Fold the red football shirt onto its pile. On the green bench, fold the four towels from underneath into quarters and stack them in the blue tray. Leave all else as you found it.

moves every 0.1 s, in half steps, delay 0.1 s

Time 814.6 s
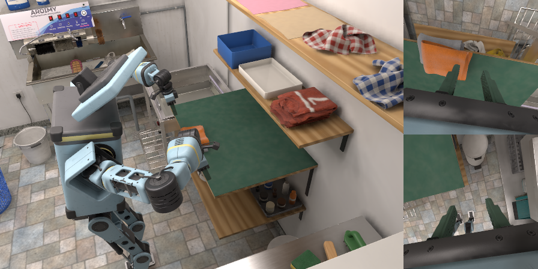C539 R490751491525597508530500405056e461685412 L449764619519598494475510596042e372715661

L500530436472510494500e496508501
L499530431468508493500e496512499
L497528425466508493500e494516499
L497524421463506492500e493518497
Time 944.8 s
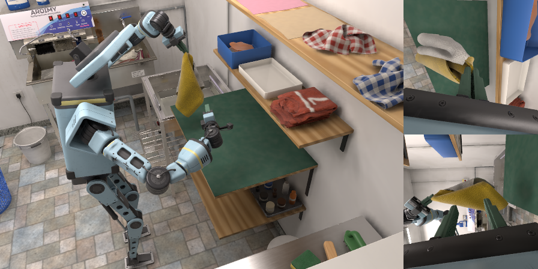C539 R494734581490503599520598499049e443742476 L471687646551584516586449494003e398677688

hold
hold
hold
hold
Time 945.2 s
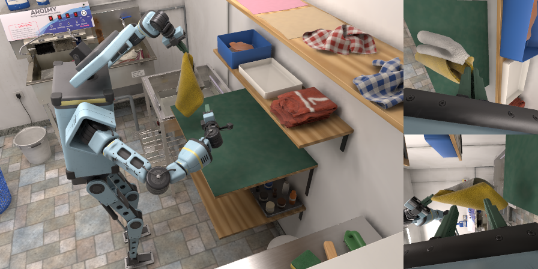C539 R494734581490503599520598499049e443742476 L471687646551584516586449494003e398677688

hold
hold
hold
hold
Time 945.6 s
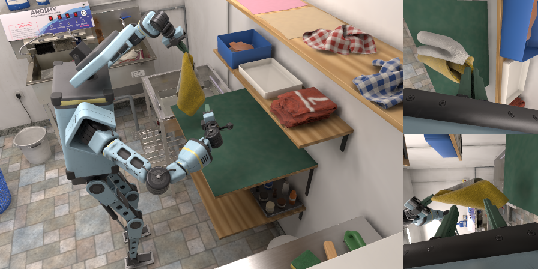C539 R494734581490503599520598499049e443742476 L471687646551584516586449494003e398677688

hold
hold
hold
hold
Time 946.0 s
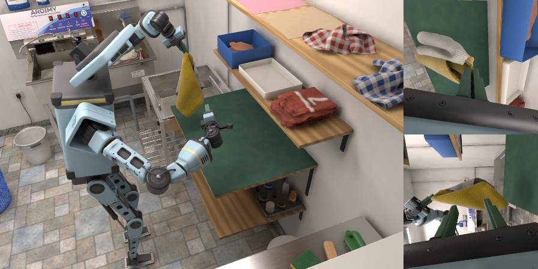C539 R494734581490503599520598499049e443742476 L471687646551584516586449494003e398677688

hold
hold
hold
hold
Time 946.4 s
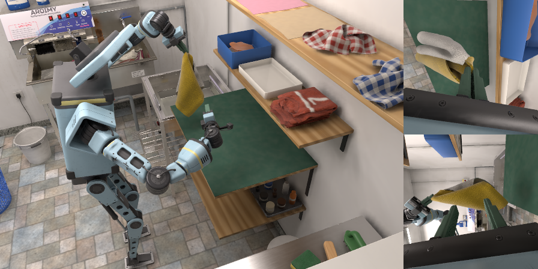C539 R494734581490503599520598499049e443742476 L471687646551584516586449494003e398677688

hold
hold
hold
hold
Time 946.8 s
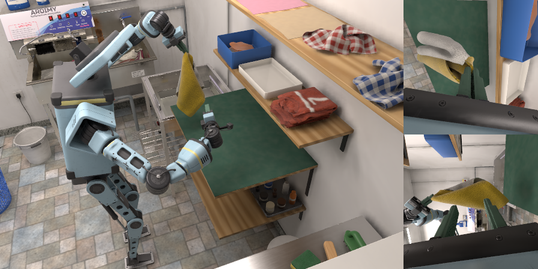C539 R494734581490503599520598499049e443742476 L471687646551584516586449494003e398677688

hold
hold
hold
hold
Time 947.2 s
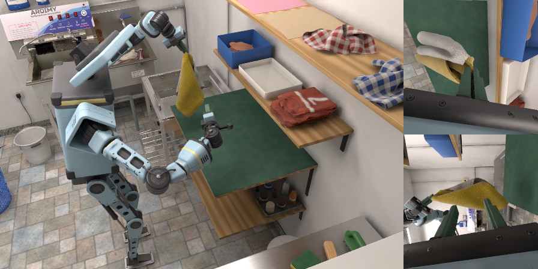C539 R494734581490503599520598499049e443742476 L471687646551584516586449494003e398677688

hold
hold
R500502500498500498500 L503506497
R500506498494500499500 L506512492498500500500e502498498
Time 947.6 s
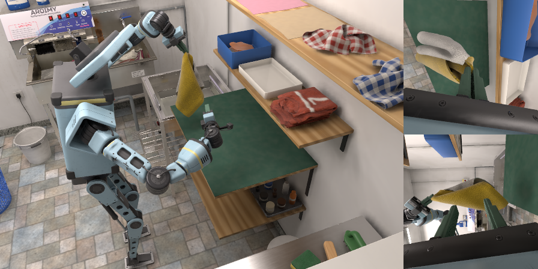C539 R494734581490503599520598499049e443742476 L471687646551584516586449494003e398677688

R502510498488498501500 L510518490498500502500
R502510498485498499500 L511520487
R502512498484498500500 L513524485498500502500
R502512498484500500500 L513524487
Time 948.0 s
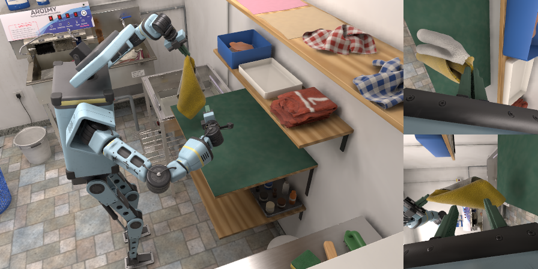C539 R495736580489512599520597490049e444739475 L473691643550585515586450494003e399678687

R502512498484500500500 L513524487498500502500
R499512496485498499500 L513524485
R501512496485498499500 L513524485
R501514496484500500500 L513524487498498502500
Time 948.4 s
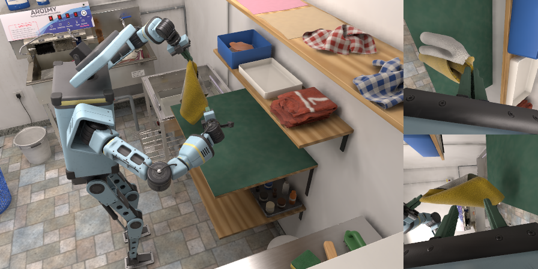C539 R495739580488524596521596479049e445735475 L476697640549586514587451494003e402680685

R501512496484500500500 L513524487
R499512496484498500500 L515524484498500502500
R502512498484498500500 L515524484
R502512498484498500500 L513524487500500502500
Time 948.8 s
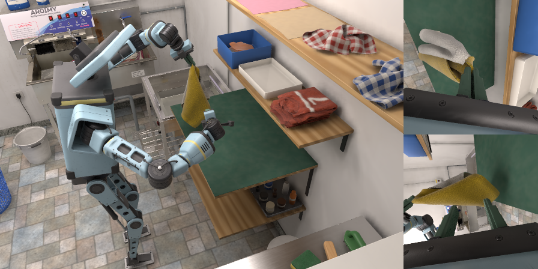C539 R495741579488535593521592468049e446732475 L479702637547587514588453495003e405683683

R501512496484498500500 L511524487499500504500
R501512496484500500500 L510524490
R501512496484500500500 L509526494
R499512496485498499500 L507528496498500502500
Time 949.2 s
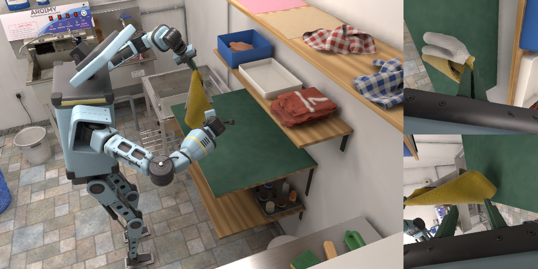C539 R495744578487547588521588457049e448728476 L482707635546588513589455495003e407685680

R501512496485498499500 L504528501
R501512496484498500500 L501526506
R501510496483500498500 L498526511498500502500e494508510
R501512496483500498500 L497526515499498504500
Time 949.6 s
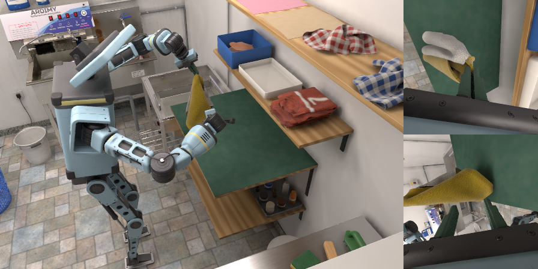C539 R495747577487557581522582447049e450725477 L483714635545588513589456495003e408689681

R501512496484498500500 L494522520499498504500
R501516494484498502500 L495524522499500504500
R501510496484500500500 L495520522
R501510496484500500500 L493518522499500504500
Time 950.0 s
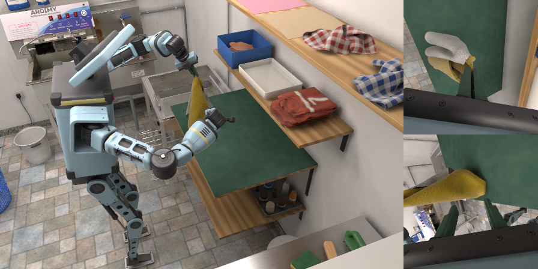C539 R496749576486566574523575437049e451722479 L482719639542590512591458495003e406691684

R501512494484498500500 L493520522
R501512494484498500500 L493520524499498504500
R501512496484498500500 L493520524
R501510496485498499500 L493520522499500504500
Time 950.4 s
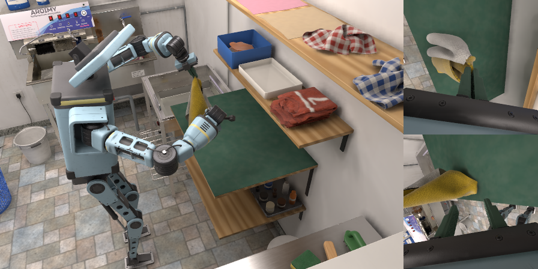C539 R496752575486575565524566429049e453720482 L480723644540591512592460496003e404694687

R501510494484500500500 L495520524
R501510494484500500500 L495520522498500502500
R501510494484498500500 L493520522499500504500
R501512494485498499500 L493520522
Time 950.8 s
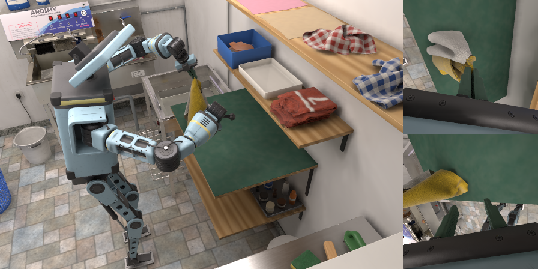C539 R496754573485582555525557422049e454717484 L479728649538592511592462496003e402697691

R501508496487500499500 L496516519
R501506496490500500500 L497512513498500502500
L497506505
hold
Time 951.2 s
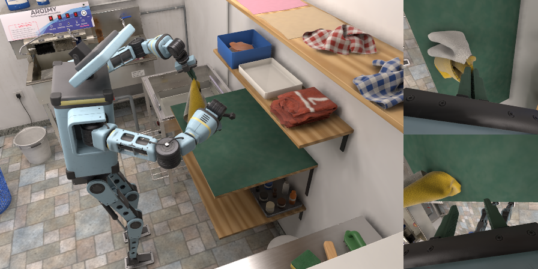C539 R496756572485586548525550417049e455716487 L478731653536593510593464496003e400699693

L500498500
hold
hold
hold
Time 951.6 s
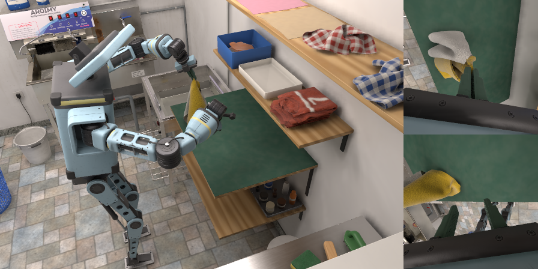C539 R496756572485586548525550417049e455715487 L478731653536593510593464496003e399699694

hold
hold
hold
hold
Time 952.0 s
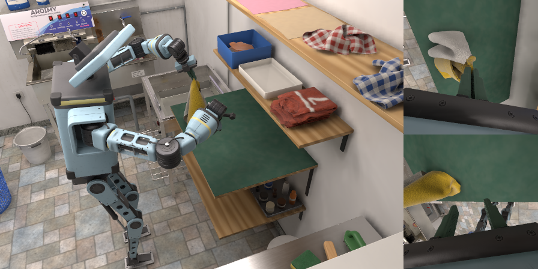C539 R496756572485586548525550417049e455715487 L478731653536593510593464496003e399699694

hold
hold
hold
hold
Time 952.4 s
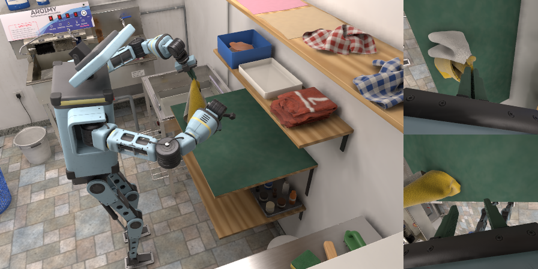C539 R496756572485586548525550417049e455716487 L478731653536593510593464496003e399699694

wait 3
R494508510495498497500
R490518521491498496500
R485530534488496494500
R481538543484494493500
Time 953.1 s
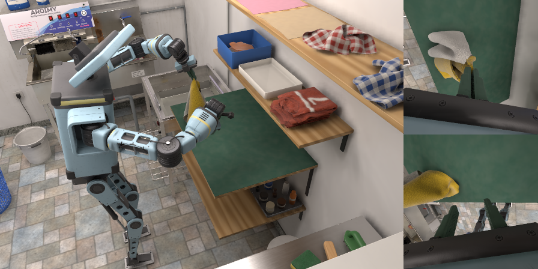C539 R495758575487589544527546415049e456715489 L478731653536593510593464496003e399699694

R480540546482494492500e515494548
R480538546482496492500
R479538544482496494500
R477540544482494494500
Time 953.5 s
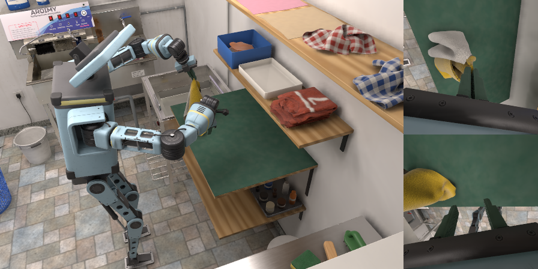C539 R491767585490594532533533411049e459715499 L478731653536593510593464496003e400699694

R479540544482494492500
R480540546482494492500
R480538546482496494500
R479538544482496494500
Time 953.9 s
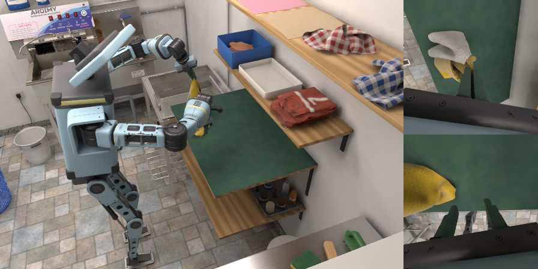C539 R486776595494598518538519410049e461716512 L478731653536593510593464496003e400699694

R481540543482494492500
R481542543484494491500
R483546541488496494500
R486548538
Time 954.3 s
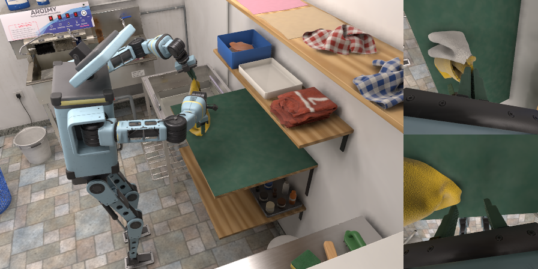C539 R482785604498600505542505409049e460718527 L478731653536593510593464496003e400699694

R488552536
R491550531
R494544518
R499534506500500500495
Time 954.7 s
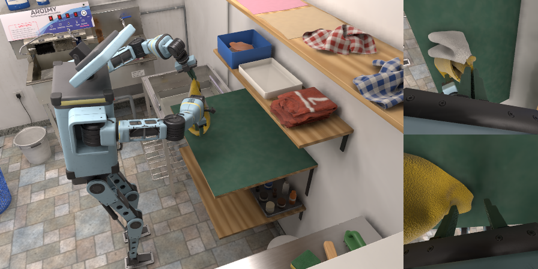C539 R480795611499600504543504410049e457724537 L478731653536593510593464496003e400699694

R499520504
R499506504502500500494
R497500505
R497500505502500502494
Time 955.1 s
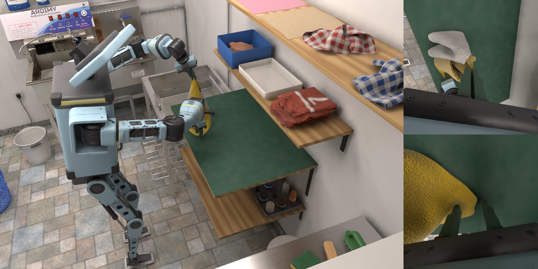C539 R479799612499600505543505410038e456726539 L478731653536593510593464496003e400699694

R497500507
R497500507502500500494
R495498507502500500500
R497498505502500502493
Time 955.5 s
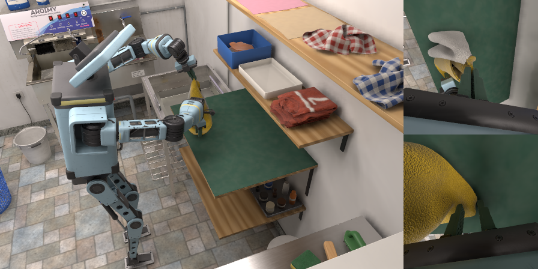C539 R479799613498600506543506410026e455726539 L478731653536593510593464496003e400699694

R497500507
R497500507502500502495
R495500507505500503500
R497498505505500503493
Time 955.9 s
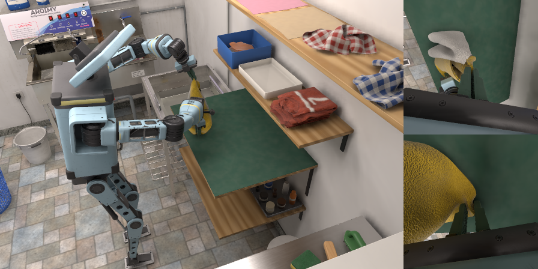C539 R478799615497600508542508410014e455727540 L478731653536593510593464496003e400699694

R497500505502500502493
R497500507
R497502507
hold
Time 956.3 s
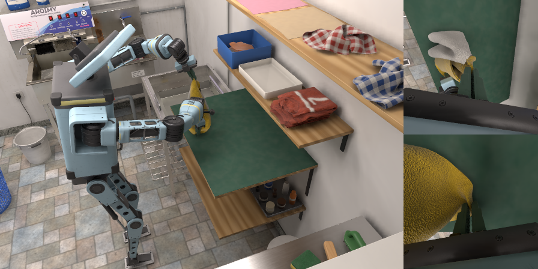C539 R478799616496599510542510410006e455727540 L478731653536593510593464496003e400699694

hold
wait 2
R501492494502502500500 L498500500
R501484485504502501500 L496500501
R503474479507502503500 L492498500e495492503
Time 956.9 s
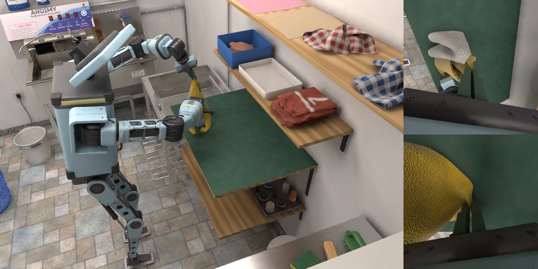C539 R477798616496599510542511410006e455727539 L478731653536593510593464496003e400699694

R502468473509502504500 L491498498
R504464470511504504495 L492496500
R504466470511504504500 L490500500500500502500
R506464472511504504500 L490498500
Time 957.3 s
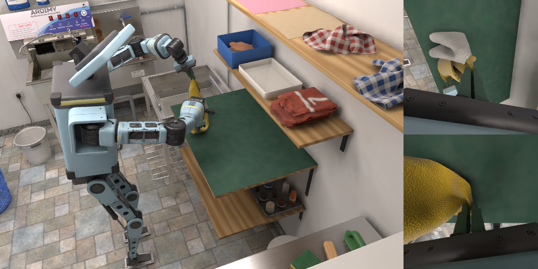C539 R478792610495599516540517410004e458725529 L476731653537593510593464496003e398698695

R504462470511504504500 L492498500
R503464469511504504500 L492498500498498502500
R504464470509504504500 L490498500
R504466470510504506500 L490498500500500502500
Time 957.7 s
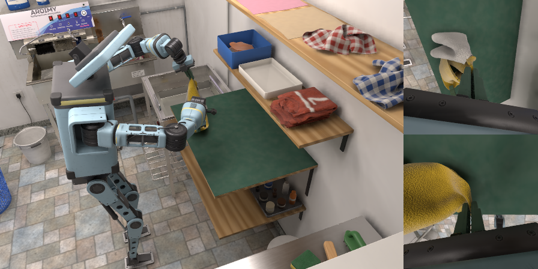C539 R479784604493597525537525410004e460722518 L474730653536593510593464496003e398698695

R504464470512504506500 L490498500
R504464470512504506500 L490498500
R504464470512504506500 L492498500
R504464470512504506500 L492498500
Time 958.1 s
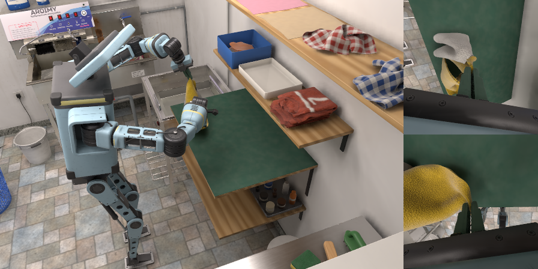C539 R480776598491594532533533412004e460720508 L472730653535593510594465496003e397698696

R504464470512504506500 L490498500498500502500
R504464472512504506500 L490496500
R502464473512504506500 L492498500
R502462473512504506500 L492498500
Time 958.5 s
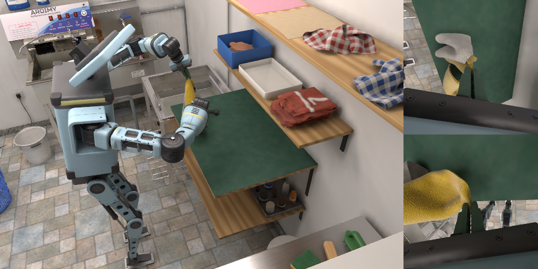C539 R480768591489591540529542414004e458719498 L470729653535593510594466496003e396698697

R503460475512502506500 L490498500500500502500
R503460477509500504500 L490498500
R503458479509500504500 L490498500
R502456481509500504500e494482475 L490498500
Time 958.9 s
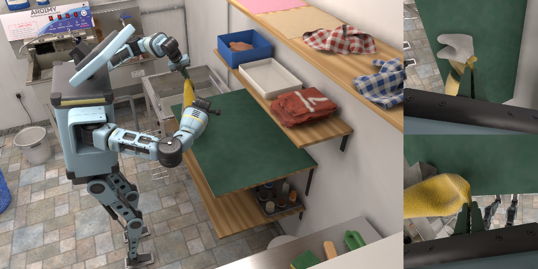C539 R481760586486587547526549417004e456718490 L468729653534593510594466496003e395698698

R501456479507500503500 L492498500
R501458479507500503500 L492498500
R504456481509500504500 L492498500500500502500
R503466485507500503500 L492498500
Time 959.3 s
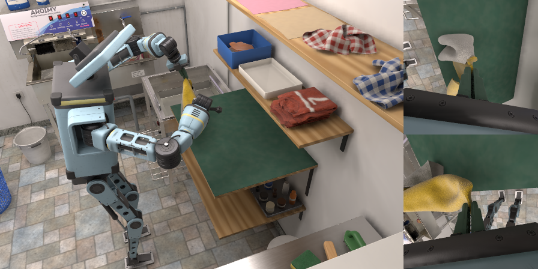C539 R481750581485584552525554420004e455714485 L466729653534594510594466496003e394698699

R502476489506500501500
R499488496
L498500500
R500498500
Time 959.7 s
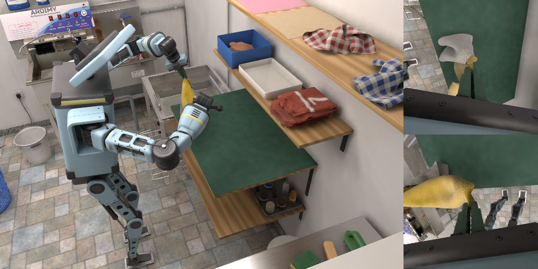C539 R482745579484582555524557422004e454713482 L465728653533594510594467496003e394698699

hold
hold
hold
hold
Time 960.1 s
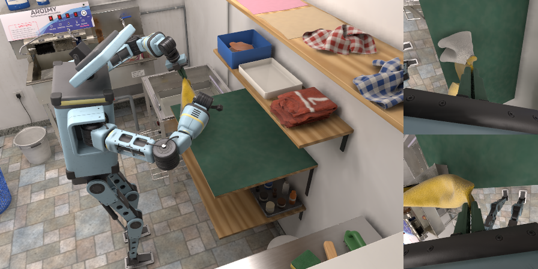C539 R482745579484582555524557422004e454713483 L465728653533594510594467496003e394698699

hold
hold
hold
hold
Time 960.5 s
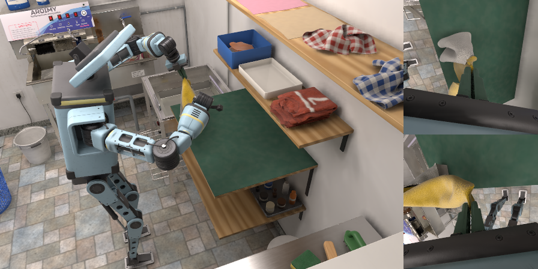C539 R482745579484582555524557422004e454713482 L465728653533594510594467496003e394698699

hold
hold
hold
hold
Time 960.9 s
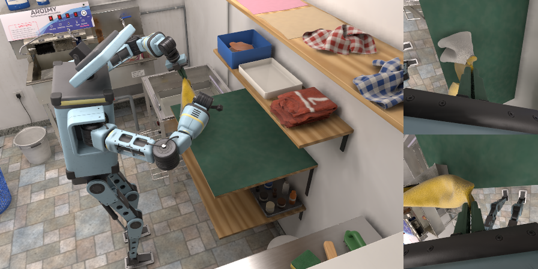C539 R482745579484582555524557422004e454713482 L465728653533594510594467496003e394698699

hold
R502510500 L502506498
R502520500498500500500 L503512497
R504530499496500499500 L505520495
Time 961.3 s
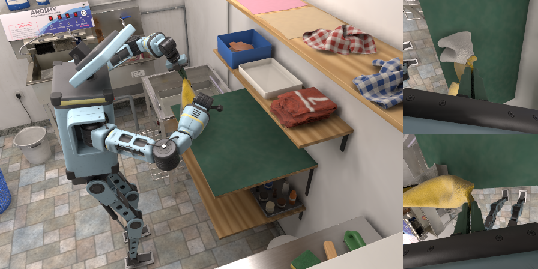C539 R482746579484582555524557422004e454713482 L465729653533594510594467496003e394698699

R508536498493500497500 L506524492
R512538497493500497500 L508528492
R515536501495500495500 L510526492e505506497
R519534504496502491500 L515522493
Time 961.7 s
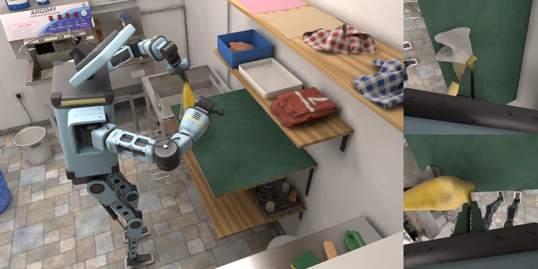C539 R484753578485585551525553419004e454715484 L467735651533594510594467496003e395701698

R523534503493502489500 L517520494500500498500
R527534502493502487500 L520520496
R528532504493500487500 L522518497500498498500
R528532506493500487500 L523518495501500496500
